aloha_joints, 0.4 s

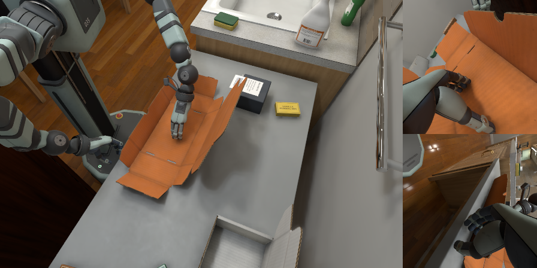R joints 146 61 -62 131 -48 -3 -162, 247 -377 20, 41 -22 -88, 38 92 -5, 30, tips 12 18 104, 18 61 105, 4 61 105, -10 61 102. L joints 90 -22 47 52 12 -30 -87, 445 -219 13, 0 0 -100, 16 99 0, 79, tips 12 6 104, 18 -85 105, 4 -84 103, -10 -85 103. Torso joints 734. Base. Camera 593 -722 773, -7 53 -84, 99 13 0
[1.570, -0.382, 0.812, 0.902, 0.209, -0.520, -1.521, 0.98, 0.012, 0.006, 0.104, 0.018, -0.085, 0.105, 0.004, -0.084, 0.103, -0.010, -0.085, 0.103, 2.545, 1.065, -1.086, 2.281, -0.838, -0.054, -2.823, 0.38, 0.012, 0.018, 0.104, 0.018, 0.061, 0.105, 0.004, 0.061, 0.105, -0.010, 0.061, 0.102, 0.734, 0.000, 0.000, 0.000]

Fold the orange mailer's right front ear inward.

[1.546, -0.409, 0.790, 0.854, 0.231, -0.544, -1.522, 0.99, 0.013, 0.006, 0.104, 0.018, -0.085, 0.105, 0.003, -0.087, 0.106, -0.010, -0.085, 0.102, 2.548, 1.057, -1.060, 2.226, -0.821, -0.089, -2.757, 0.38, 0.012, 0.018, 0.104, 0.018, 0.061, 0.105, 0.004, 0.061, 0.105, -0.010, 0.061, 0.102, 0.733, 0.000, 0.000, 0.000]
